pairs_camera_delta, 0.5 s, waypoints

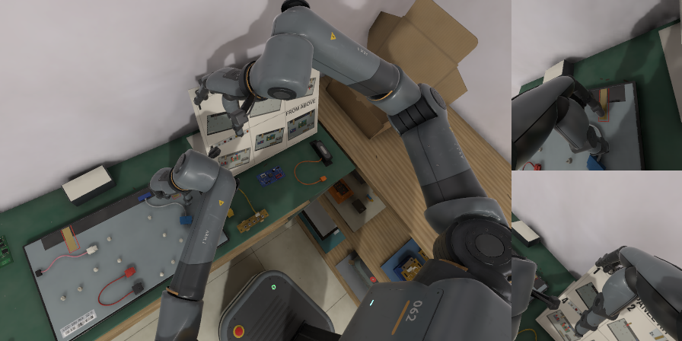R -78 -124 559, -18 42 89, -72 -67 17, 96, tips 17 -13 122, 29 106 124, 6 107 125, -18 107 121. L -223 65 711, -4 58 81, 93 33 -18, 29, tips 9 -4 123, 24 -56 125, 6 -45 65, -13 -42 58. Base. Camera 733, 18 -42 -89

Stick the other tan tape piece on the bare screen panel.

R: position x=+0 y=+0 z=+0 | L: position x=-5 y=-8 z=-1 rotation rx=-0.1 ry=-0.1 rz=+0.0 grip=-1 thumb thumb_x=+0 thumb_y=+0 thumb_z=+0 index index_x=+0 index_y=+1 index_z=-1 middle middle_x=+0 middle_y=+0 middle_z=+0 ring ring_x=+0 ring_y=+0 ring_z=+0 | base forward=+0 left=+0 turn_left=+0.0
